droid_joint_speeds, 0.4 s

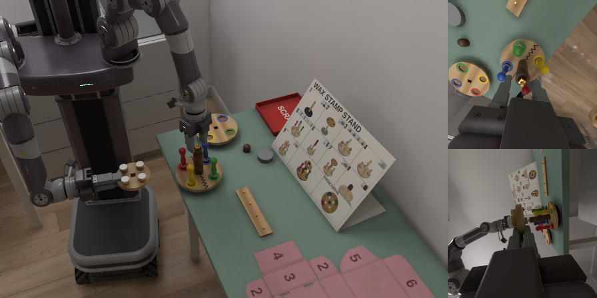R joints -17 86 8 67 -81 -87 109, 449 164 168, -13 99 0, -1 0 -100, 11. L joints 40 26 35 101 0 18 0, 325 408 166, 0 0 -100, 64 -77 0, 46. Torso joints 875. Base. Camera 1444 370 1279, -70 8 -71, 11 99 0

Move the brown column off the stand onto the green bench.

[0.00, 0.00, 0.00, 0.00, 0.00, 0.00, 0.00, 1.00, 0.01, 0.13, 0.04, -0.08, 0.00, -0.09, 0.00, 0.51, 0.000, 0.000, 0.000, 0.000]
